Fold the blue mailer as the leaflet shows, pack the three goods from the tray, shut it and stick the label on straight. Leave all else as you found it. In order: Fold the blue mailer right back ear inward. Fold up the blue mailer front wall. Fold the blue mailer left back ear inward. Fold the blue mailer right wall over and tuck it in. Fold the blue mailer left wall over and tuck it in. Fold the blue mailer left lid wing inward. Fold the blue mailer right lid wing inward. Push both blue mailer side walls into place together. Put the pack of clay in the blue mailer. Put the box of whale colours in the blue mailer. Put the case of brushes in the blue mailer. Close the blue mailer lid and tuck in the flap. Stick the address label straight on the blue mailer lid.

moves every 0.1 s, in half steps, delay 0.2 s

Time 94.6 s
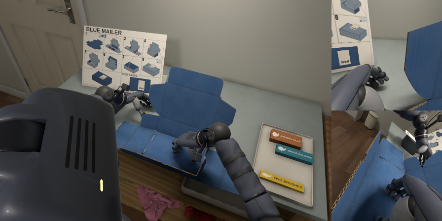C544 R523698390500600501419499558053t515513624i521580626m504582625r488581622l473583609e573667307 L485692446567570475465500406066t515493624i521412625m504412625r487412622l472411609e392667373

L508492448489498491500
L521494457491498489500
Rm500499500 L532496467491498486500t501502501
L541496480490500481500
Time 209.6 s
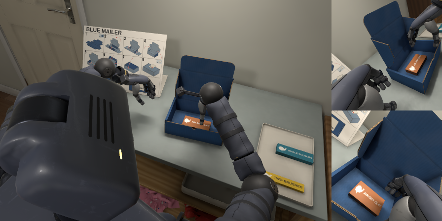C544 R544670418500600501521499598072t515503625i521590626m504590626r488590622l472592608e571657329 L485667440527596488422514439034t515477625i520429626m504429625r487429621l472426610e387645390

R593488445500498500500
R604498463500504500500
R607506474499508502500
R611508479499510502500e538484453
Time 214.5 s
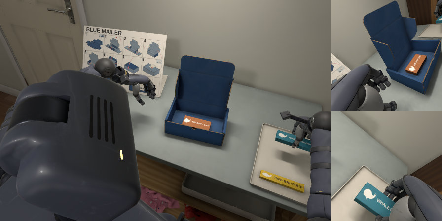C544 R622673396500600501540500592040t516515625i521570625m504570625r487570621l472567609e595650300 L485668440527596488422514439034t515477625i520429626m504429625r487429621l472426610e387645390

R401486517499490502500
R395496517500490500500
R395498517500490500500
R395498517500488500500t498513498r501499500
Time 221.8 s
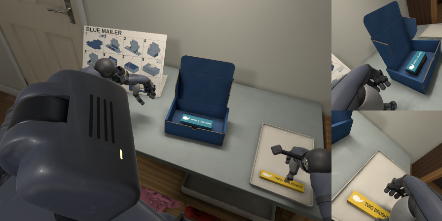C544 R609682364500600500541500591057t515511625i521582625m504583625r488583622l473585609e598650263 L485667440527596488422514439034t515477625i520429626m504429625r487429621l472426610e387645390

R497562503t500504500i500495500m500495500r499495500l500494500
R499544502t500504500i500495500m500495500r499495500l500494500
R500528500t499504500i500495500m500495500r500495500l500494500
R500512500t499505500i500495500m499495500r500494500l500494500
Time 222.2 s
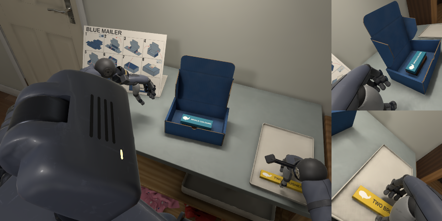C544 R609695365500600500541500591044t516516625i521575625m505576625r487576622l473576609e596655263 L485667440527596488422514439034t515477625i520429626m504429625r487429621l472426610e387645390

R500504500t500505500i500495500m499495500r500494500l500495500
Rt500505500i500495500m500495500r500494500l500495500
Rt500505500i500495500m500495500r500494500l500495500
Rt500506500i500495500m500495500r500494500l500495500
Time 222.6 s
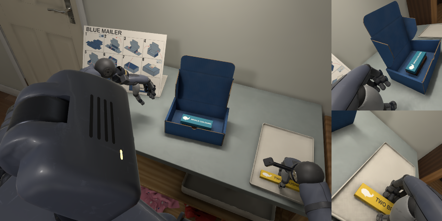C544 R609697365500600500541500591033t515522625i521569625m504570625r487569622l472570609e595656263 L485667440527596488422514439034t515477625i520429626m504429625r487429621l472426610e387645390

Rt500501500i500494500m500495500r500494500l500495500
Rt500504499i500498499m500499499r500499499
Rt500509498i500497499r500498499
Rt501515497i500496499m500500499
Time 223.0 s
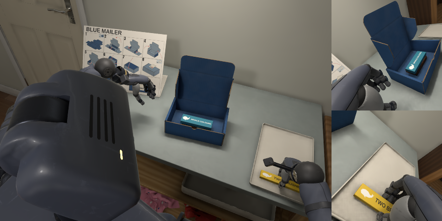C544 R609697365500600500541500591029t515522625i521566626m504566625r487565622l472563609e595655263 L485667440527596488422514439034t515477625i520429626m504429625r487429621l472426610e387645390

Rt500515496i500494498m500498499r500499500
Rt500514497i500493498m500496499l500499500
Ri500492498r501498499
Rt500512497r501497499
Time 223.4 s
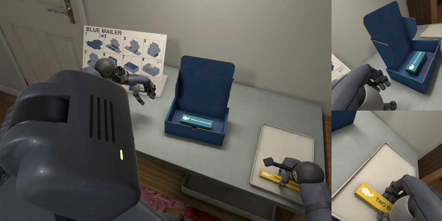C544 R609697365500600500541500591027t516525624i521567625m504567625r487566622l472563609e595655263 L485667440527596488422514439034t515477625i520429626m504429625r487429621l472426610e387645390

hold
hold
R500480500
R497456500
R492434506500498500500
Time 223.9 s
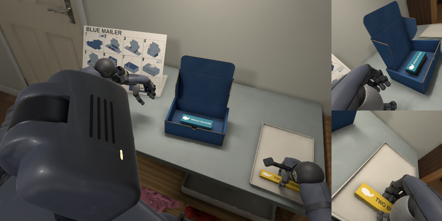C544 R609697365500600500541500591027t516524624i521567626m504566625r488565622l472562609e595655263 L485667440527596488422514439034t515477625i520429626m504429625r487429621l472426610e387645390

R481422513500496500500
R472414520500496500500
R465416525500496500500
R451428535500494500500
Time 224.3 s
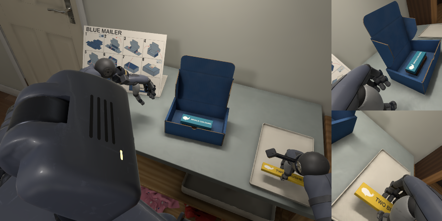C544 R606682367500600500540500592027t516524624i521566626m504566625r488565622l472562609e598652267 L485667440527596488422514439034t515477625i520429626m504429625r487429621l472426610e387645390

R438442544500492500500
R426466555500490500500t499513497r500498500
R421486561500490500500
R417496563500488500500
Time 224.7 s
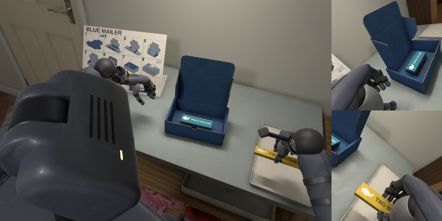C544 R595667375500600501535499594027t516524624i521566626m504566625r488565622l472562609e597653282 L485667440527596488422514439034t515477625i520429626m504429625r487429621l472426610e387645390

R416496560500488500500
R416498560502490501500
R416498560502490501500
R415496561500488500500
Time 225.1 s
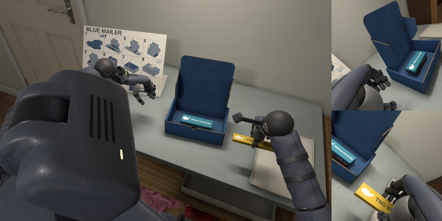C544 R577666388500600500527500596027t515524624i521566626m504566625r487565622l472562609e592657299 L485667440527596488422514439034t515477625i520429626m504429625r487429621l472426610e387645390

R418498561500488500500
R419500562500492500500
R424502564502494501500
R434508567502498501500
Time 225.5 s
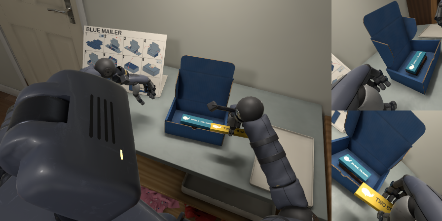C544 R559666401500600500519500598027t515524624i521566626m504566625r487565622l472562609e583657316 L485667440527596488422514439034t515477625i520429626m504429625r487429621l472426610e387645390

R444516571500504500500
R451524574501510498500
R459528575503512500500m501497499r500497499
R465534571502512501500
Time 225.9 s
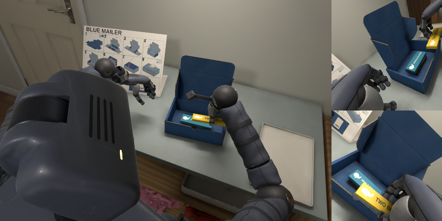C544 R545669416500600500520500598027t515524624i521566626m504566625r487565622l472562609e571656330 L485667440527596488422514439034t515477625i520429626m504429625r487429621l472426610e387645390

R472542563500510500500
R485558545501506498500
R496566526503504500500
R502554510e497516492
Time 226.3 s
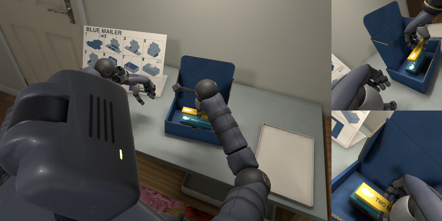C544 R538679432500600500528500596027t515524624i521566626m504567625r487565622l472562609e561656338 L485668440527596488422514439034t515477625i520429626m504429625r487429621l472426610e387645390

R503532500
R504514498
hold
hold
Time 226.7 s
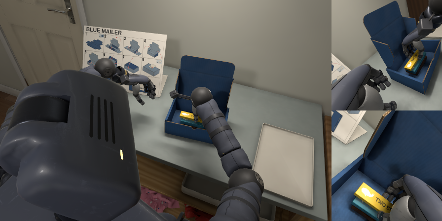C544 R538687433500600500529500596027t515524624i521566626m504566625r487565622l472562609e560658336 L485668440527596488422514439034t515477625i520429626m504429625r487429621l472426610e387645390

hold
R500498500t499509498i499494498m500498499 L511470499501488498500
Rt500503500i500498500m500499500r500499500 L521440500504478495500
Rt500499500i500501500m500501500r500501500l500501500 L526426501505474494500
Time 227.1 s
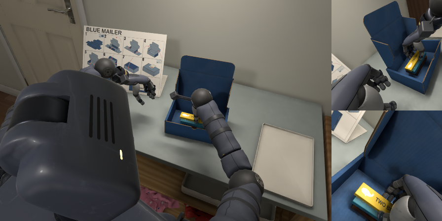C544 R538687433500600501529499596027t515524624i521566626m504567625r487565622l472562609e560658336 L486665440527596489424514436034t515477625i520429626m504429625r487429621l472426610e387644391

R500496497t500498500i500503500m500502500r500503500l500503500 L527426500504474495500
R498484496t500497500i500504500m500504500r500504500l500504500 L528428501504474495500
R499468492t500496500i500504500m500505500r500505500l500505500 L526428501504472495500e528472519
R504446477500500503500t500495500i500507500m500507500r500510500l500513500 L526428501505472494500e531470519
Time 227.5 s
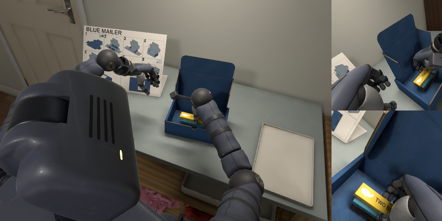C544 R538685433500600501528499596032t515522625i521569626m504569625r487568622l472565609e560658336 L491650440532595498439519423034t515477625i520429626m504429625r487429621l472426610e392640394

R510432458502500507500t500497500m500506500r500508500l500512500 L527428500505474494500
R524440436504500514500 L530430499504474495500
R540460423504500520500 L533430499504474495500
R565478432505504525500l500501500 L543436500504478495500
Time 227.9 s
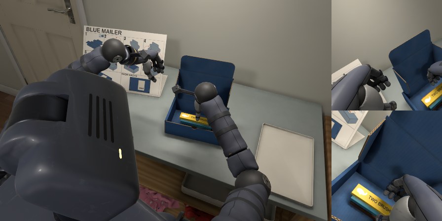C544 R540673425495600503529499596043t515517625i521576626m504576625r487577622l472577609e567657332 L497634441536593508457524413034t515477625i520429626m504429625r487429621l472426610e400634398

R583492447505510531500 L550446501504480495500
R595502463504512535500 L561460503505486497500
R596508478504514532500 L570474502505492497500
R574518500503510521500 L574486500505496497500
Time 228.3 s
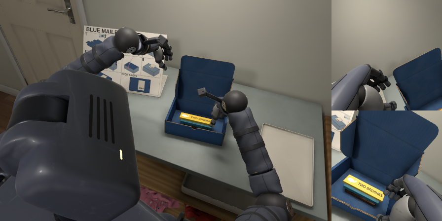C544 R555670413474596508534502594044t515517625i521576626m504576625r487577622l472578609e577662318 L508622442537591516470528409034t515477625i520429626m504429625r487429621l472426610e414628402

R546526524501506511500 L575492502505498497500e565484501
R523530538 L573494505506500500500e562482498
R513530540 L570496508506500500500e562484496
R509526532 L564500518504500498500e556490493
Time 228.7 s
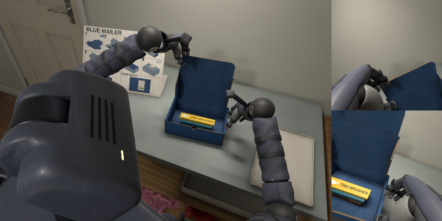C544 R567675416463592510539505592044t515517625i521576626m504576625r487577622l472578609e578663316 L524620442538590520473532409034t515477625i520429626m504429625r487429621l472426610e428624402

R506522521 L553502533e546488492
R504520514 L537506548
R503518508 L522508554501500498500
R500516503500500500500 L510506535
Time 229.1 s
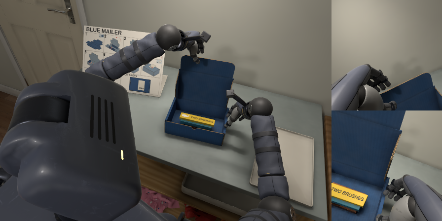C544 R568679422464593511539504592044t515517625i521574625m504576625r487577622l472578609e576662319 L536620449538590522473533410034t515477625i520429626m504429625r487429621l472426610e439621401

R499516502i500502500 L503504515
Rt498503499 L500502506
Rt497504499
Ri500502500
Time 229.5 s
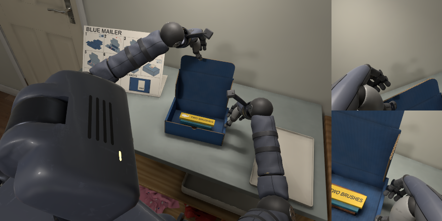C544 R569680422463592511539504592045t516515624i521575625m504576625r487577622l472578609e576662319 L537621453539589522473534410034t515477625i520429626m504429625r487429621l472426610e441621400

Rt497504500i500503501
Rt498504500 L502502504
Rt498504500 L502504504
Ri500504500 L502504504
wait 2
L504524511t500494500i501506500m500505500r500505500l501505500
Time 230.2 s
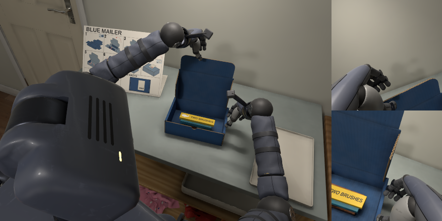C544 R569680422464592511539504592043t514518624i521576625m504576625r487577622l472578609e576663319 L537621454539589522473534410034t515477625i520429626m504429625r487429621l472426610e441621400

L504544517
L504550514t500494500i500507500m500505500r500505500
Rt499502500 L501540508t500495500i500507500m500505500r500505500l500505500
Ri500503501 L500528503t500496500i500507500m500505500r500505500l500505500
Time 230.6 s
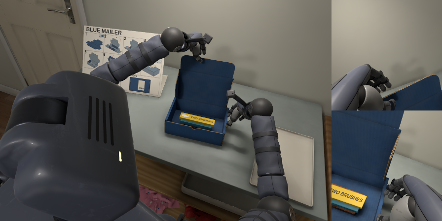C544 R569680422463592511539504592043t514518624i521576625m504576625r487577622l472578609e576662319 L538628455539590522473534410023t515472625i521435626m504434625r487433621l473431610e441625400

L500520500t500496500i500507500m500505500r500505500l500505500
Rt500501501 L502510501t500495500i500507500m500505500r500505500l500506500
Lt499495500i500507500m500505500r500505500l500506500
Lt499495500i500507499m500505500r500505500l500506500
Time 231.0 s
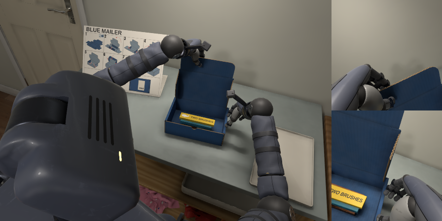C544 R569680422464592511539504592043t514518624i521576625m504576625r487577622l472578609e576663319 L537632455539589522473534410011t516467625i521443626m504440625r487439622l473437610e440628400

Ri500502500 Lt500495500m500506500r500505500l500506500
Ri500501500 Lt500500499i500503499m500506500r500505500l500506500
Rt500501500 Lt500497499m500501499r500507500l500506500
Rt500501499 Lt501490497i499506498m500500499r500507500l500506499
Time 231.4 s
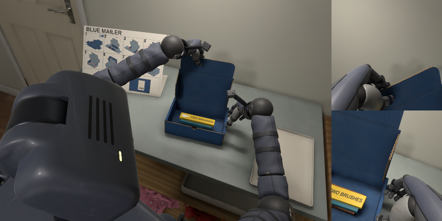C544 R569680422464592511539504592044t515518625i521578626m504576625r487577622l472578609e576662319 L537632455539589522473534410003t515464625i521447626m504447626r487445622l472445610e440627400

L499502502503500500500t502482494i499510496m500501498
Ri499500500 L497504492511500496500t502478492i499512495m501504498l501502499
L494504482522498493500r501504498
L493506478532498491500
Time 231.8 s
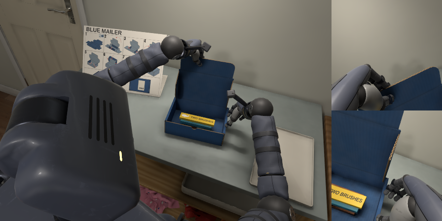C544 R569680422464592512539504592044t515517624i521577626m504576625r487577622l472578609e576663319 L537632455540588525473537411000t515463624i522449626m504448624r487451622l472449609e439629400

Ri500499500 L493510478539500489500m500501499e462538498
L493512478543500487500
L493518478547500485500
L494522476550500485500
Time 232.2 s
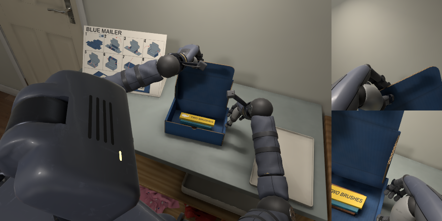C544 R569680422464592512539504592044t515517624i521577625m504576625r487577622l472578609e576662319 L536632450546575548477562425000t516463625i522448626m504448623r487451622l472448609e431637399

L493528478550500485500
Rt500501501 L494534479547498485500e481562476
Ri501498500 L496538483544498486500i497513494e487556475
L496542489542500489500e493552475
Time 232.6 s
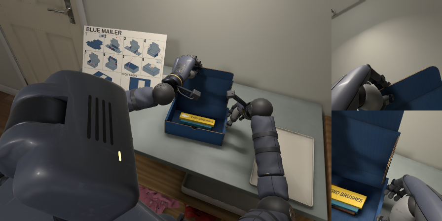C544 R569680422464592512539503592044t515518624i521578626m504576625r487577622l472578609e576662319 L534635445553548570485586452000t516462624i523447626m504448624r487451622l472448609e426650395

L497548492538500490500e495548475
L497550497530498489500e501538477
Rt500499500i499500500 L500550503526498491500t501483493i500514495m500504499r501506497l502503499
L501548508522498493500
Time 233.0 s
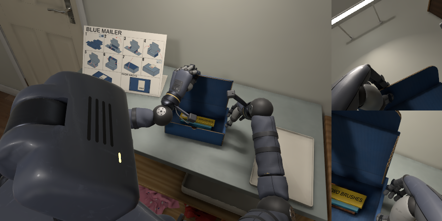C544 R569680422464592511539504592042t515519625i522576626m504576625r487577622l472578609e576662319 L533640441556522580493597479000t515460624i520448625m504447624r487449623l472448609e424659391

L501546508517500493500
L502540510510500495500i498511496l500501500
Rt500499500 L504534511504500498500
L504528511t502480492i499509496m500502499
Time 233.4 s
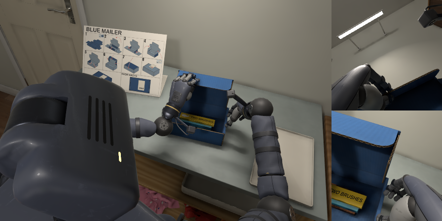C544 R569680422464592511538504592043t515518624i521576625m504576625r487577622l472578609e576662319 L533646441557507582497600493000t514463624i521450625m504448624r486448623l473450609e426662388

L501524511
Rt501498500 Lm500504498r502509496
hold
L502518510494500500500
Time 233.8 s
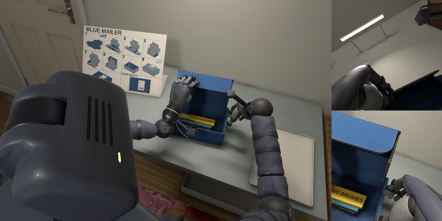C544 R569680422464592511539504592043t515518624i521576625m504576625r487577622l472578609e576662319 L533647441557505582498600496000t514462624i522449625m504447624r486447623l472449609e427663388

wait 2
Ri500501500 L501514508492500501500t502490497i499505498m500502499r501505498
Rt501498501 L499510504490500502500t500501500i500501500m500501500r500501500l500501500
L499508502490500502500t500502500i500498500m500498500r500498500l500498500
Rt501498501 L498502499490500502500t500502500i500497500m500497500r500497500l500497500
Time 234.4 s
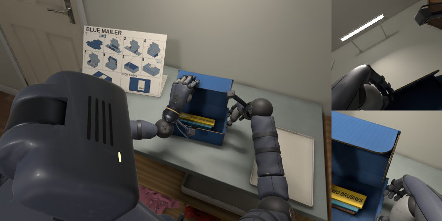C544 R569680422464592511539504592043t515518624i521576625m504576625r487577622l472578609e576662319 L533647441556506582498600494001t514463625i522448626m504447624r486447623l472449610e426663388

L499492486483494504500t500503500i500495500m500496500r500496500l499496500
L500482473474488509500t500507500i500489499m500492500r501493499l500487500
Rt500498500 L503468466464484514500t501515500i500478500m500487500r501483498l501479500e515502497
L508454470455482519500t501514500i500478498m501480500r502480498l502477499e536486507
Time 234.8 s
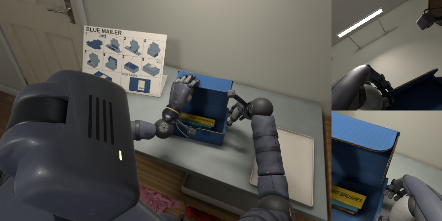C544 R569680422464592511538504592044t515517625i521576625m504576625r487577622l472578609e576662319 L533645437553517583495598483011t514467625i522442626m504441625r486441623l471443610e425664387

Ri500501500 L516440490448484524500i499486499m501480499r501485499l501487499e557464517
L524432513444488525500i499498500m501490500r500495500e574440525
L528430529442490527500m500501501r500501500e587418525
L531436537444490528500i500503501e592406519
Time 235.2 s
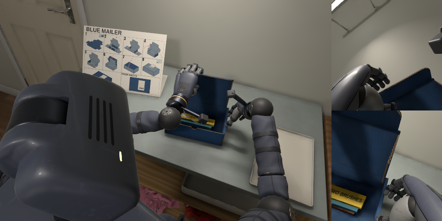C544 R569680422464592511539504592044t515517624i521576625m504576625r487577622l472578609e576662319 L535634434538554575484584448045t515480625i521422625m504420624r488422621l473422609e436657390

L535448551447490528500i500502500m499505501e593396509
L539464565448490526500m500502500r500501500e589390498
L537494567456494523500e569398494
R494514500t500499500 L531522562469496518500e546416492
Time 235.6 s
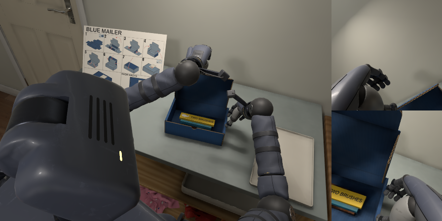C544 R569680422464592511539504592044t515517624i521576625m504576625r487577622l472578609e576662319 L542624444519585549475552418041t515481625i521425625m504425626r488424621l473423609e456635392

L517524544485496511500e524448494
Ri500502501 L504512522
hold
hold
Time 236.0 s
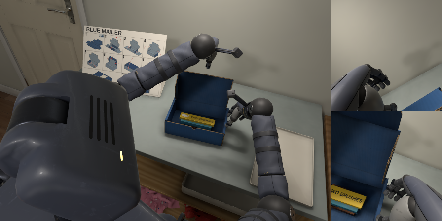C544 R569680422464592511539504592044t515517624i521576625m504576625r487577622l472578609e576662319 L546627451510593536473537411041t515481625i521426625m504425625r488425621l473423609e463623391

hold
Rt500500501
hold
Ri500503500 L499504504
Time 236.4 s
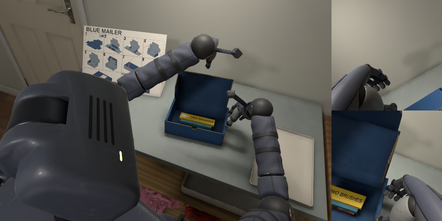C544 R569680422464592512539504592044t515517624i521576626m504576625r487577622l472578609e576663319 L546627451510593536473538411041t515481625i521426625m504425625r488425621l473423609e462624391

hold
hold
hold
L497518492497500497500e488506508
L494534479496500499500e477512512
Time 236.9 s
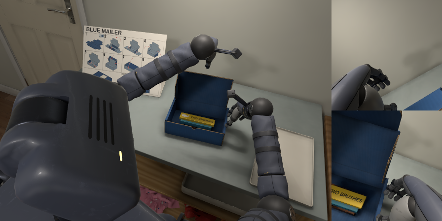C544 R569680422464592511539504592044t515517625i521577626m504576625r487577622l472578609e576662319 L546628452510593536473538411041t515481625i521426625m504425625r488425621l473423609e462624391

Rt499499500i500501500 L489540467494500500500
L486536458493500502500
L489538458490500502500
Ri501500500 L489540467488500505500
